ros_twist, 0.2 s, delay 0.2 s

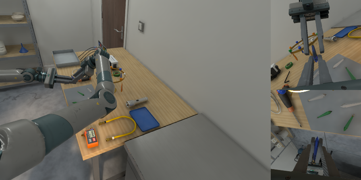R 595 276 148, -34 62 -71, -63 -71 -32, 30. L 596 289 118, 78 -59 -19, -62 -71 -33, 13. Base. Camera 139 -559 726, 65 49 -58, 65 -75 10

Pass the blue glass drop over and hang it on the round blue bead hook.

right_twist: {linear: {x: 0.033, y: -0.102, z: 0.082}, angular: {x: -0.05, y: -0.14, z: -0.09}}
right_gripper: {position: 0.030}
left_twist: {linear: {x: 0.037, y: 0.003, z: -0.002}, angular: {x: 0.00, y: 0.14, z: 0.04}}
left_gripper: {position: 0.012}
cmd_vel: {linear: {x: 0.000, y: 0.000}, angular: {z: 0.00}}
